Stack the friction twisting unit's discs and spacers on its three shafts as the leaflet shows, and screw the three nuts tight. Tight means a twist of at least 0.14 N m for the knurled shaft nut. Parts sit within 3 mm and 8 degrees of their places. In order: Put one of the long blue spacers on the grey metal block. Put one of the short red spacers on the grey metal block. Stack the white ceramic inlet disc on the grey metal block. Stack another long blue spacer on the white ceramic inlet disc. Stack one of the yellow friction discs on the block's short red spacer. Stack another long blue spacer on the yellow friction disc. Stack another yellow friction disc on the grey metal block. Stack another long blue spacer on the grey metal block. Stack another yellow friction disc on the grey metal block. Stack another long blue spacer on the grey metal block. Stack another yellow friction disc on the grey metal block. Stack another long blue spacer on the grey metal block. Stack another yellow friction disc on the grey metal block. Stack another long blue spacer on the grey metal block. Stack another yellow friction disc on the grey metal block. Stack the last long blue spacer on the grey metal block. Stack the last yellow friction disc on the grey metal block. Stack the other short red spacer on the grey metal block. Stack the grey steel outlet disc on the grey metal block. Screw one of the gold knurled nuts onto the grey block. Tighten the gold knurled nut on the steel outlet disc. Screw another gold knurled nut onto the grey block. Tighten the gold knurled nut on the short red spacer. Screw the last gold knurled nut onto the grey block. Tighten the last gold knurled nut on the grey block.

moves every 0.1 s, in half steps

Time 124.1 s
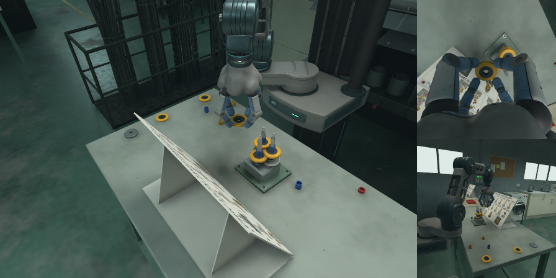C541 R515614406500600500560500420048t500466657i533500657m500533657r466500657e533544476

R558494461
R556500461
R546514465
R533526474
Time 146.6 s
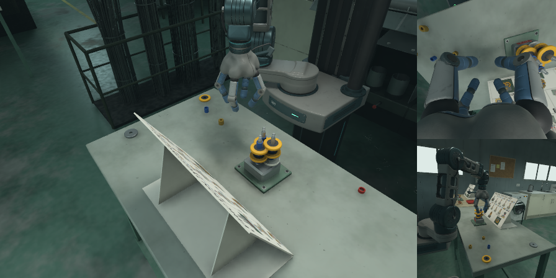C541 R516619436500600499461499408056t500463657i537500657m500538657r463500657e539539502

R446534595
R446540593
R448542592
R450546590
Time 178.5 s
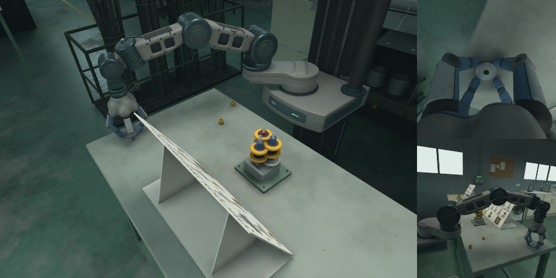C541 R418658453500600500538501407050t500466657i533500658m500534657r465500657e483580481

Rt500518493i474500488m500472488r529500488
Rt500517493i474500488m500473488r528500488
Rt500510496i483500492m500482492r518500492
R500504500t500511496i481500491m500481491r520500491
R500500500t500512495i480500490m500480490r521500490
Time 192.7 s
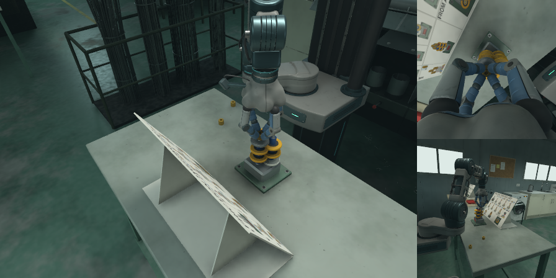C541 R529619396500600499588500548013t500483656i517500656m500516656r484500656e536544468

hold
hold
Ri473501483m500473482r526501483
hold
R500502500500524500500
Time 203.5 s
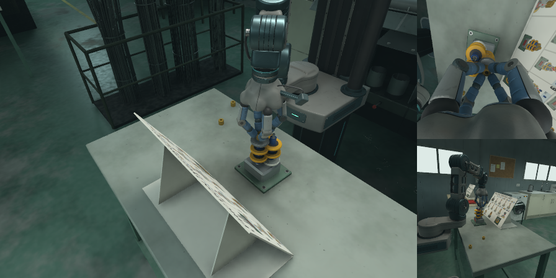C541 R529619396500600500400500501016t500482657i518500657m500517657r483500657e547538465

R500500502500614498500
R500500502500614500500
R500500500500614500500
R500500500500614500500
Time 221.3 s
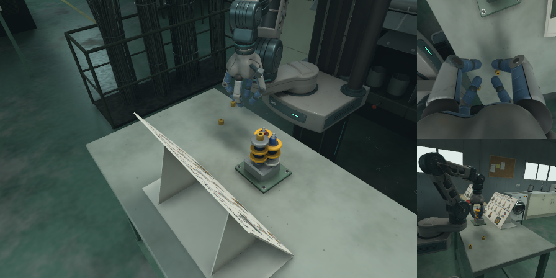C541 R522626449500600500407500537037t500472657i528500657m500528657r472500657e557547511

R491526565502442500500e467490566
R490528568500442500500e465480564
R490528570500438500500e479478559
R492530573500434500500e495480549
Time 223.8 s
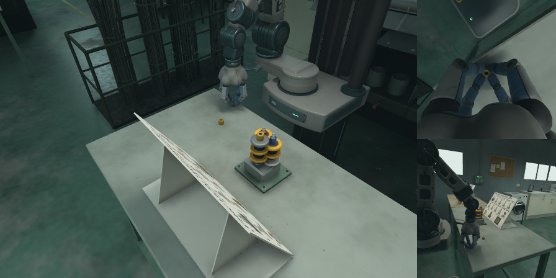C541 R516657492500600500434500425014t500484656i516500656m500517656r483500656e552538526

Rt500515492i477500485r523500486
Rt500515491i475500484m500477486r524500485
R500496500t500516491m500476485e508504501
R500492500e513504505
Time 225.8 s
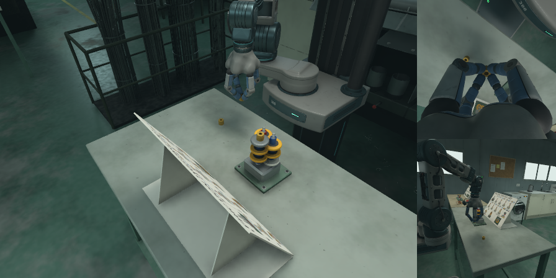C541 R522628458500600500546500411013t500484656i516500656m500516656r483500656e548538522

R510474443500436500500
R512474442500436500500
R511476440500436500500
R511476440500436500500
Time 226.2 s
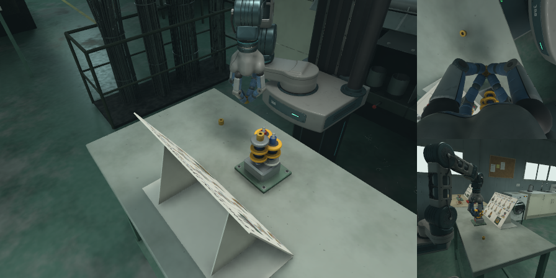C541 R525623446500600501581500442013t500484656i516500656m500516656r483500656e544538514

R511476440500436500500
R512478442498438500500
R511478440498438500500
R511478440500436500500
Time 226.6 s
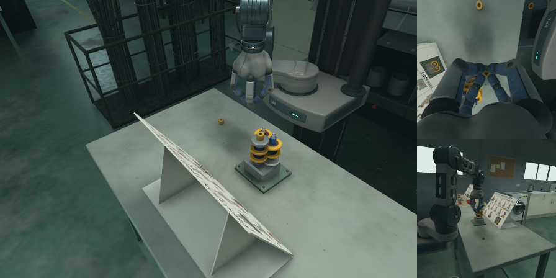C541 R527618433500600500599500484013t500484656i516500656m500516656r483500656e540538504

R511480438500436500500
R511482440500436500500
R511484440498436500500
R511484436498440500500
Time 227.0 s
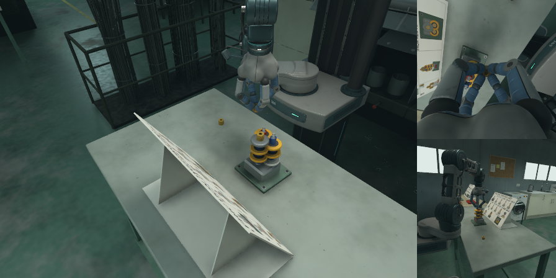C541 R529614422501600500597499525013t500484656i516500656m500516656r483500656e538539493

R514488430500454500500
R514494426500472502500e500520432
R511508436498488502500e499516442
R509518457498496500500e499512460
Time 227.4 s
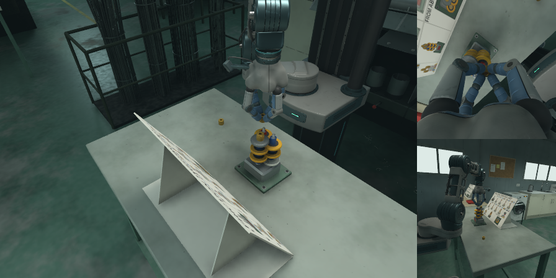C541 R532614407500600501588500547013t500484656i516500656m500516656r483500656e538542479

R503516477
R501506494
hold
hold
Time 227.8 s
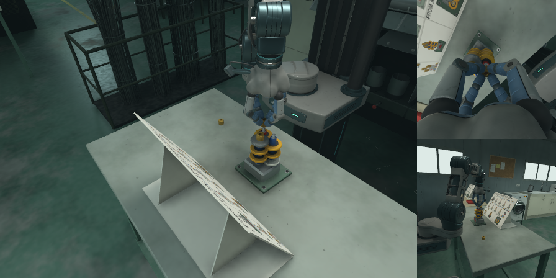C541 R532615405500600500588500547013t500484656i516500656m500516656r483500656e537543476

hold
R500500500
R502502500
R502508498
R500512500
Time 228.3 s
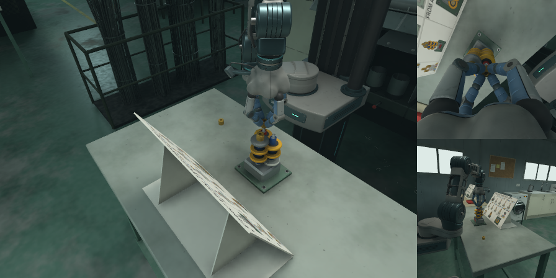C541 R533616405500600500588500547013t500484656i516500656m500516656r483500656e537543476

R500516500
R500514500
R500512500
R500508500
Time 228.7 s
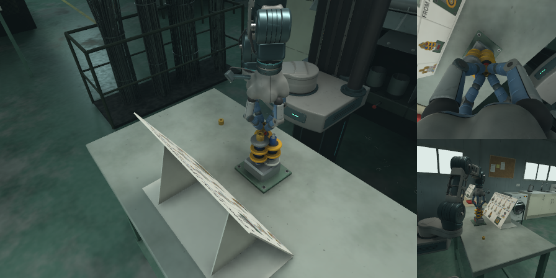C541 R533619405500600500588500547013t500484656i516500656m500516656r483500656e537543476

hold
hold
R500504500500546500500
R500504500500594500500
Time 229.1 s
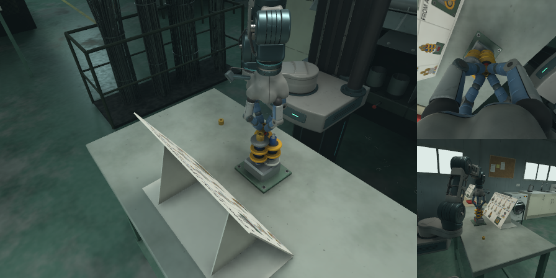C541 R533619405500600500593500537013t500484656i516500656m500516656r483500656e537543476

R500502500500616500500
R500502500500616500500
R500502500500616500500i473501482r526501483
R498502500500618500500
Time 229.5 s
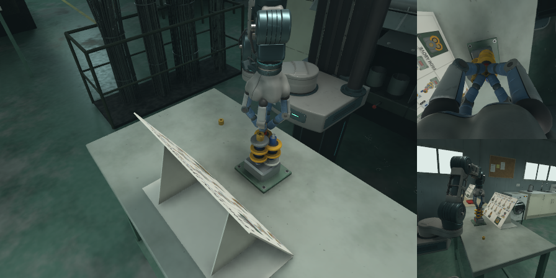C541 R533619405500600500590500457013t500484656i516500656m500516656r483500656e538543476

R498502500500618500500e502510500
R498502500500618498500
R498502500500616498500
R498502500500616500500
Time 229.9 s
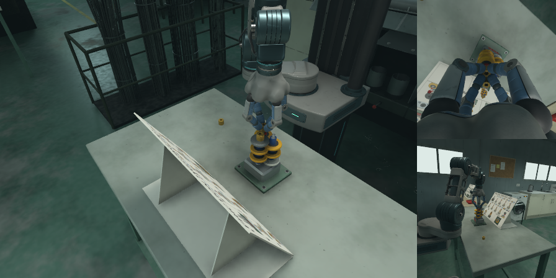C541 R533619405500600500528500404013t500484656i516500656m500516656r483500656e538544476

R498502502500618500500
R498502502500618500500
R498502502500616498500
R498502502500616498500
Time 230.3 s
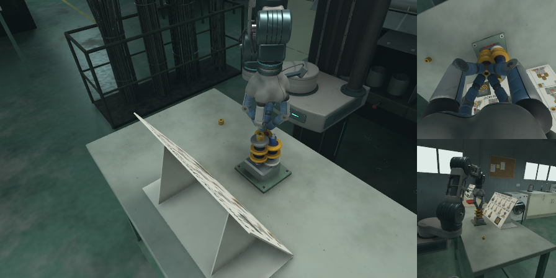C541 R533619405500600500447500415013t500484656i516500656m500516656r483500656e538544476

R498502502500616498500
R498502502502616500500i473501482r525501483
R498502502502616500500i473501482r525501483
R498502502500616500500i473501482r525501484e502508502
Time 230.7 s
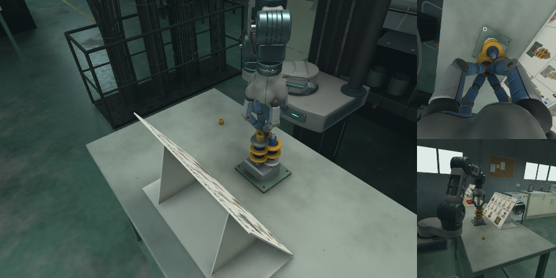C541 R533619405500600500404500472013t500484656i516500656m500516656r483500656e538543476

R500502504500616500500
R500502504500618500500
R500502502500616498500
R500502504500616500500
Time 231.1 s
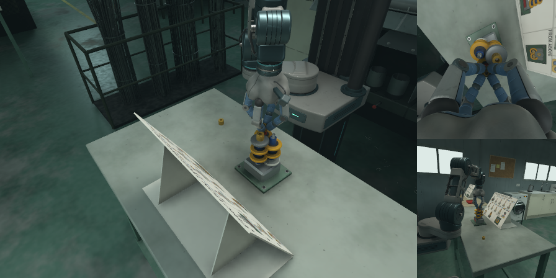C541 R533620405500600500421500562013t500484656i516500656m500516656r483500656e538544476

R500502502500616500500
R500502502500610500500
R500500502500578500500
R500500502500542500500
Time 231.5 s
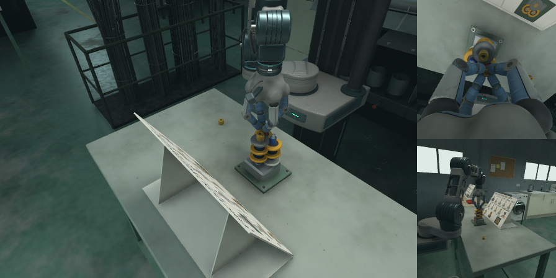C541 R532620405500600500478500598013t500484656i516500656m500516655r483500656e538544476

R500500502500522500500e504516502
R498500502500518500500e510536503
R496498500500518500500t500515492i473501482r526501484e522566499
R498500502500520500500i473501482r526501484e534584498
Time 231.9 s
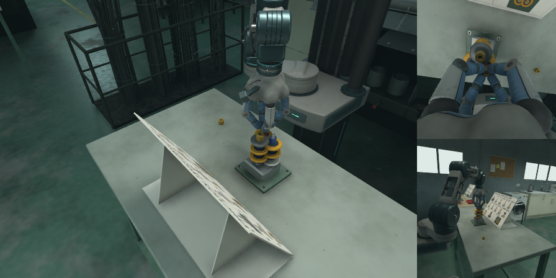C541 R532620405500600501498499600013t500484656i516500656m500516656r483500656e540551476

R500500502498520500500i473501482r526501483e532574496
R500502502500520498500i473501482r526501483
R500502502500518498500i473501482r526501484
R500500502500518500500i473501482r526501484
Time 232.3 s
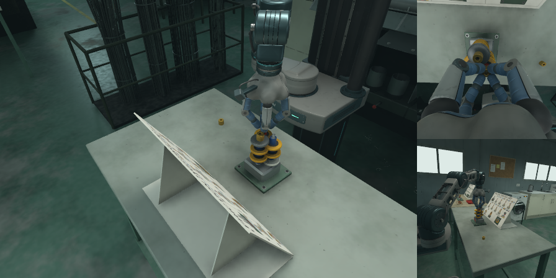C541 R533620405500600500512500599013t500484656i516500656m500516655r483500656e545563475

R500500502500518500500i473501482r526501484
R500502502500518500500i473501482m499477486r526501484
R500500502500512500500i473501482r526501484
Ri473501482m499477486r526501484
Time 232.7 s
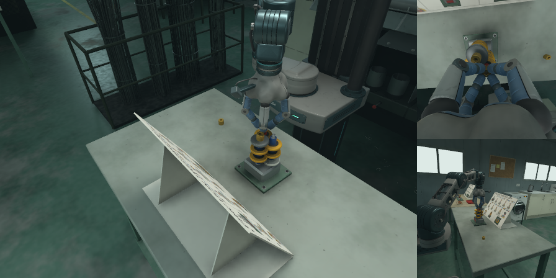C541 R533620405500600500524500597013t500484656i516500656m500516655r483500656e545564475

Ri473501482m499477486r526501484
Ri473501482m499477486r526501484
Ri473501482m499477486r526501484
Rt500508496i486501492m500488494r514501493
R500496502t500499500i501500500m500499500r501500500
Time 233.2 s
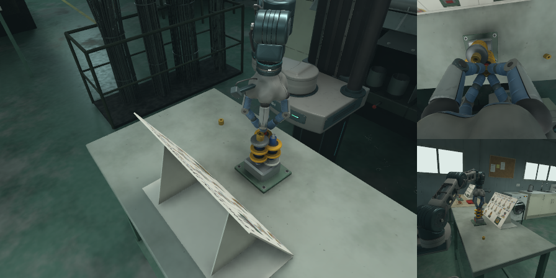C541 R533620405500600500524500597014t500483656i516500656m500517656r483500656e545563475

R500492502500476500500t500498500i502500500m500502500r498500500
R500486502500432500500e498486500
R498486500500398500500r500500499
R500494498500386500500m500499500e483480506
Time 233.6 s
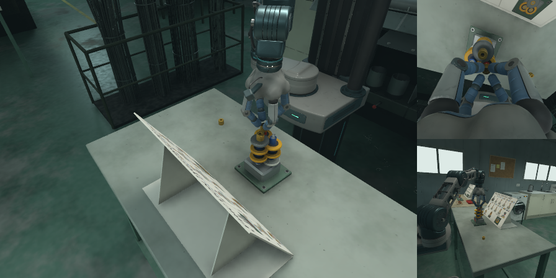C541 R533618405500600500472500596018t500481656i518500656m500518656r481500656e545562475

R498500500500386500500t500499501i502500501m500501501r499500501e473464509
R500498500500386500500t500498501i503500501m500502501r498500501e479452506
R502498500500386500500m500503501r498500501
R502500500500386500500r498500501
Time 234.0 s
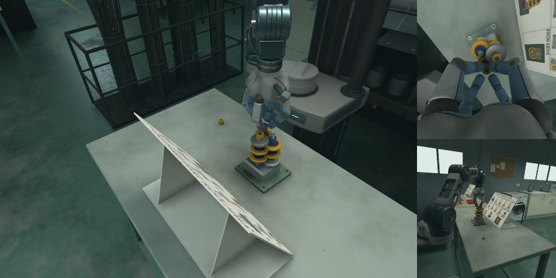C541 R533617405500600500415500553021t500480657i520500657m500519656r480500657e541554477

R500500502500386500500m500502501
R498498500500386500500
R498500498500388500500t500499500
R500500500500388500500
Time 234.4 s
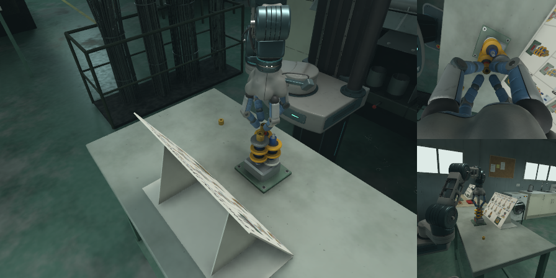C541 R532617405500600500407500464023t500479657i521500657m500521657r479500657e540552477

R500500500500386500500i501500500
R500500500500386500500
R500500500500386502500
R500500500500386502500
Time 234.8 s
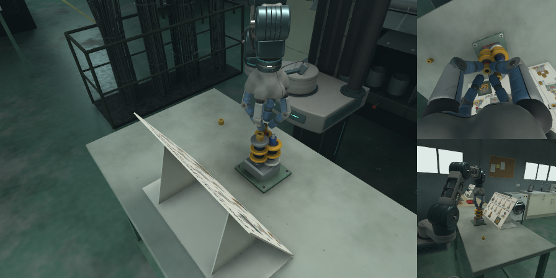C541 R532617405500600500463500407024t500478657i521500657m500521657r479500657e539550477

R502500500500386500500e498498498
R500500500500386500500
R500500500500386500500
R500500500500386502500
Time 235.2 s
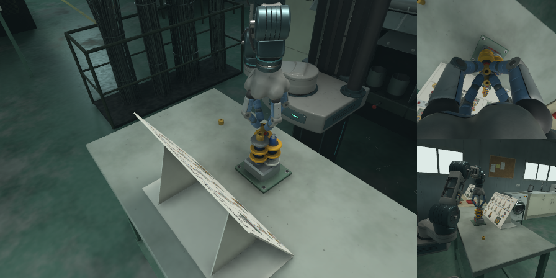C541 R533617405500600500544500410024t500478657i522500657m500521657r479500657e539549477

R500500500500386502500
R500498500500386502500e504504500
R500500500500386500500
R500500500500386500500
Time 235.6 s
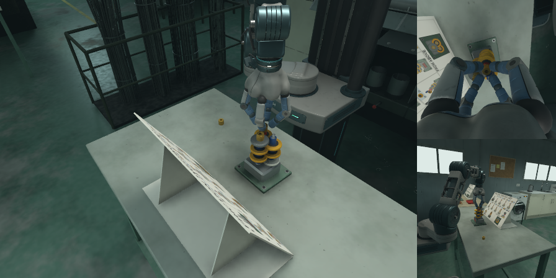C541 R532617405500600500596500472024t500478657i522500657m500521657r479500657e539550477

R500500500500386500500
R500500500500386502500
R502504500500386502500
R500510500500386500500
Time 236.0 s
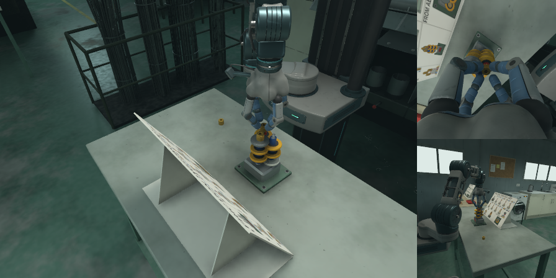C541 R532618405500600500591500542024t500478657i522500657m500521657r479500657e538548477

R500512500500412500500
R500506500500456500500
hold
hold
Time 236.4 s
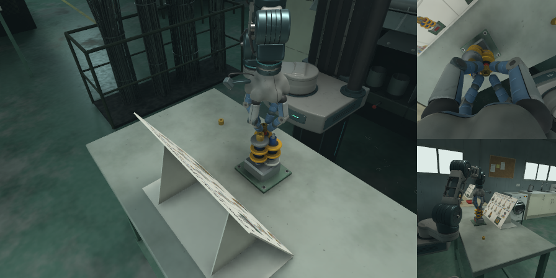C541 R532619405500600500567500574023t500479657i522500657m500521657r479500657e538548476

Rt500504500i496500500m500495500r505500500
hold
Rt500504500i496500500m500495500r505500500
Rt500499500i496500500m500499500r499500500
Rt500501500i499500500m500498499r503500499
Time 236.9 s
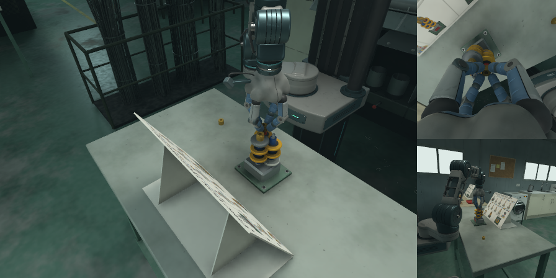C541 R533619405500600500567500574018t500481658i518500658m500518658r481500658e538548476

Rt500504498i495500497m500493496r508500496
R500500500500506500500i497500498m500494497r507500497
R500500500500544500500t500503499m500495498e502506502
R500500500500588500500
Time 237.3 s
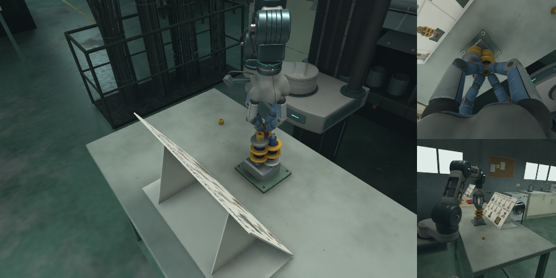C541 R533619405500600500581500559016t500482657i518500657m500517657r482500658e538548477

R500500502500610500500
R498500500500614500500i496500498
R498500500500614500500t500504498i495500498m500494497r507500497e502506502
R498500502500614500500
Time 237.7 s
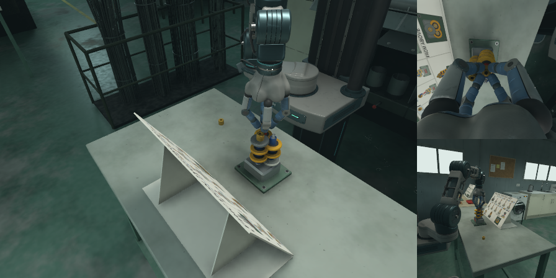C541 R533619405500600500598500480016t500482657i518500657m500517658r482500658e539549477

R498500502500614500500
R498500500500614500500
R498500502500614498500e500508500
R498500502500616498500
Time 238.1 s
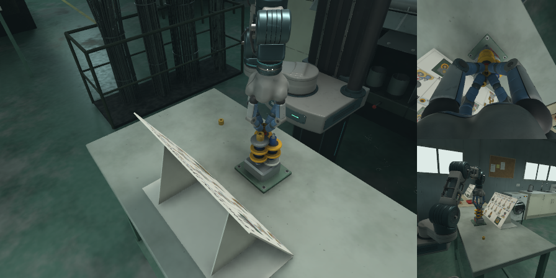C541 R533619405500600500552500415016t500483657i518500657m500518657r482500658e539550477

R500500502500616500500
R500500502502614500500
R498500502500614498500
R498500502500614498500e500510500
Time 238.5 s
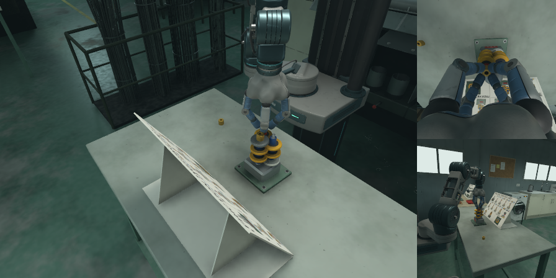C541 R533619405500600500472500404016t500482657i518500657m500517657r483500658e539550477

R498500502500614500500
R500500502500614500500
R500500502500614500500
R500500502500614498500
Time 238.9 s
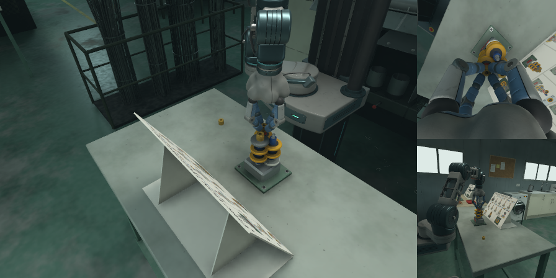C541 R533619405500600500410500456016t500482657i518500657m500517657r483500658e540551477

R500500502500614498500e500510500
R500500502500614500500
R500500502500614500500
R500500502500614500500
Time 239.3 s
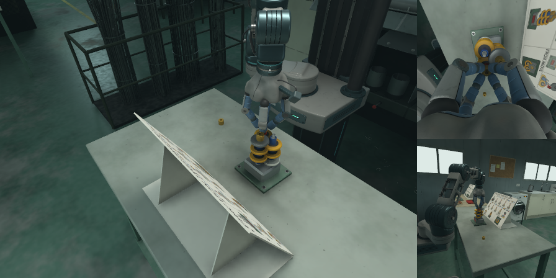C541 R533619405500600500407500536016t500482657i518500657m500517657r483500658e540552477

R498500502500614500500
R500500502500614500500e504510500
R500500502500614500500
R500500502500608500500
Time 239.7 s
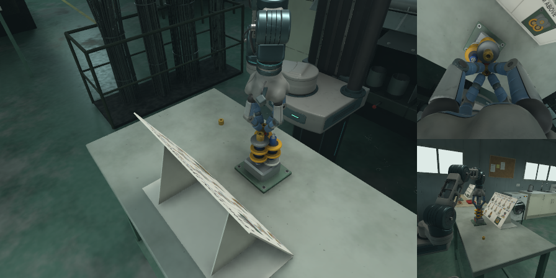C541 R533619405500600500463500593016t500482657i518500657m500517657r483500658e541554477

R500500500500584500500
R498500500500556500500e504510500
R498500500500540500500e516542498
R498500502500538500500e522552496
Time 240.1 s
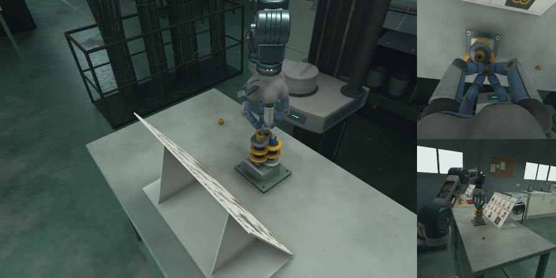C541 R533619405500600500504500600016t500482657i517500657m500517657r482500658e542557476

R500500502500538500500
R500500500500534500500
R498500502500522500500
Rt500503499m500495499r506500498
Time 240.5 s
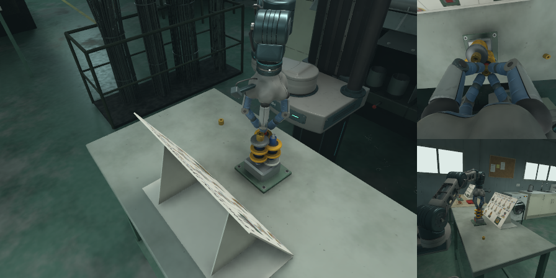C541 R533619405500600500524500597016t500482657i517500657m500517657r482500658e545563475

Rt500502499i496500498m500496499r505500498
Rt500503499
Ri495500498m500495498r507500497
R498498500t500502500i498500499m500498499r503500499
R498496500t500500499i500500501m500501500r499500500
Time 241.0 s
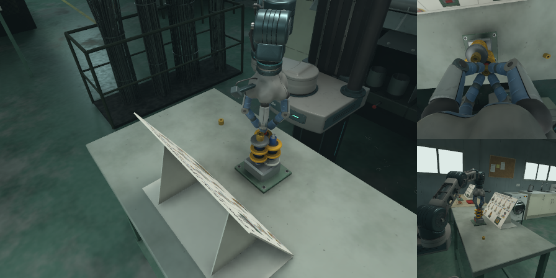C541 R533619405500600500524500597016t500482658i518500657m500517658r482500658e545563475

R500492500500474500500t500498500i502500500m500502500r498500500
R500490502500430500500t500497500i503500500m500503500r497500500e500492500
R500490502500398500500
R500496500500388500500m500503500
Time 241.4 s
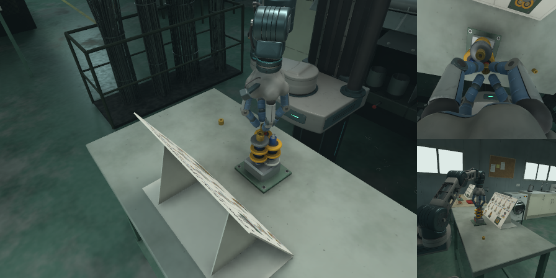C541 R533618405500600500482500598022t500479657i520500657m500520658r479500658e545561475

R498498500500386500500r499500499e475468511
R500498498500386500500e477452509
R502498498500386500500
R502500500500386500500
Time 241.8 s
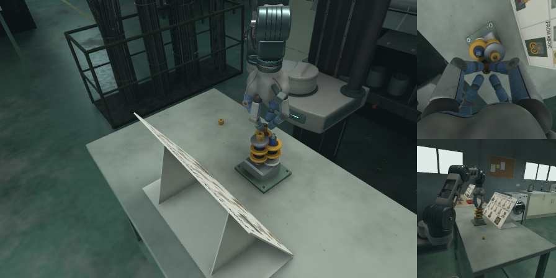C541 R533618405500600500415500553024t500479658i521500657m500522658r478500657e541554477

R500500502500386500500
R498500500500386500500
R500500498500388500500
R500500500500388500500
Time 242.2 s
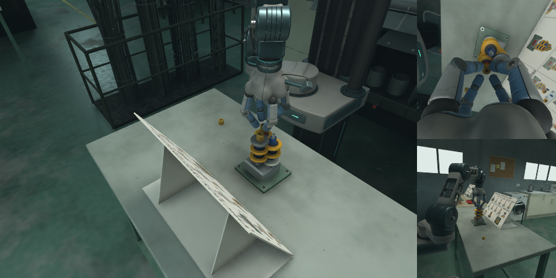C541 R532618405500600500403500474024t500479658i521500657m500522658r478500657e540552477

R500500502500386500500
R500500500500386500500
R500498498500386500500e498500496
R500500500500386502500
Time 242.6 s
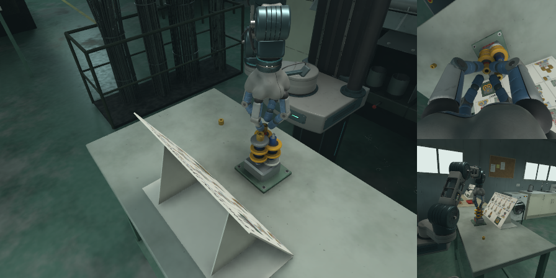C541 R532617405500600500454500411024t500479658i521500657m500522658r478500657e539550477

R500500502500386502500
R500500500500386500500
R500500500502386500500
R500500500500386502500e504502500
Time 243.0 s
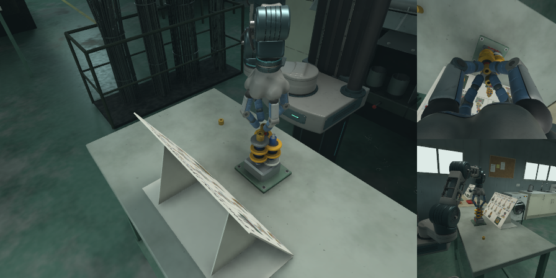C541 R532618405500600500534500406024t500479658i521500657m500522658r478500657e539549477

R500500500500386502500
R500500502500386500500
R500500500500386500500
R500500498500386500500
